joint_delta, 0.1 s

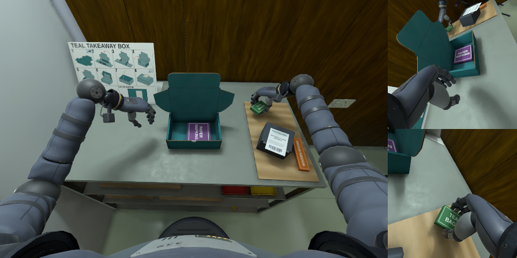R joints 46 31 -24 55 62 -66 -42, 675 -323 865, 0 0 -100, 79 61 0, 50, tips 15 11 124, 21 76 125, 4 76 125, -13 76 121, -27 90 109. L joints 29 34 -19 102 65 -86 -33, 520 200 933, 0 0 -100, -47 88 0, 30, tips 15 -24 124, 21 -69 126, 4 -69 125, -12 -69 121, -27 -71 109. Torso joints 735. Base. Head 0 54. Camera 124 0 1437, 59 0 -81, 0 -100 0

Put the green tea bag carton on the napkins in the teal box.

R508525507559502453541485t500515499i500492499m500495499r500498500l500499500 L500500500500500500500501t500500500i500499500m500500500r500500500l500501500
